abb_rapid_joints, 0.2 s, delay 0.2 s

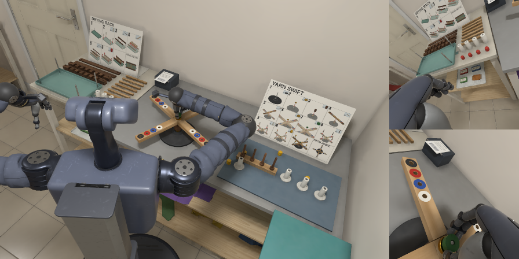R joints 93 46 -87 111 57 -85 78, 566 -183 136, 0 1 -100, 98 -21 0, 22, tips 14 28 124, 24 66 125, 6 65 125, -10 42 57, -22 41 52. L joints 81 98 -50 132 90 -82 37, 379 372 242, 0 0 -100, -100 0 0, 96, tips 15 12 123, 21 -106 124, 4 -106 125, -13 -107 122, -28 -104 102. Torso joints 618. Base. Camera -444 -218 1009, 72 -4 -69, 1 -100 7
T_ROB_R: MoveAbsJ [92.7,46.3,-87.5,111.2,57.4,-84.8,77.8], vmax, fine, tool0;
T_ROB_R: g_MoveTo 22.3;
T_ROB_R: Set_thumb [14.3,28.0,124.0];
T_ROB_R: Set_index [23.7,65.7,124.8];
T_ROB_R: Set_middle [5.7,64.9,124.9];
T_ROB_R: Set_ring [-10.0,42.4,56.9];
T_ROB_R: Set_little [-22.0,41.3,51.8];
T_ROB_L: MoveAbsJ [80.6,97.8,-49.7,132.4,90.2,-81.9,36.7], vmax, fine, tool0;
T_ROB_L: g_MoveTo 96.0;
T_ROB_L: Set_thumb [15.1,12.0,123.1];
T_ROB_L: Set_index [21.1,-105.7,124.2];
T_ROB_L: Set_middle [4.0,-106.2,125.3];
T_ROB_L: Set_ring [-12.5,-106.9,121.5];
T_ROB_L: Set_little [-28.1,-104.4,102.2];
Set_torso [618.4];
Set_base [0.0,0.0,0.0];

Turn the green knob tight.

T_ROB_R: MoveAbsJ [96.4,36.9,-92.2,105.2,60.0,-101.7,105.1], vmax, fine, tool0;
T_ROB_R: g_MoveTo 25.4;
T_ROB_R: Set_thumb [14.9,26.1,124.0];
T_ROB_R: Set_index [23.7,68.0,124.8];
T_ROB_R: Set_middle [6.0,67.4,124.9];
T_ROB_R: Set_ring [-10.1,42.6,56.7];
T_ROB_R: Set_little [-21.8,41.2,51.6];
T_ROB_L: MoveAbsJ [80.6,97.8,-49.6,132.4,90.3,-82.0,36.7], vmax, fine, tool0;
Set_base [0.0,0.1,0.0];
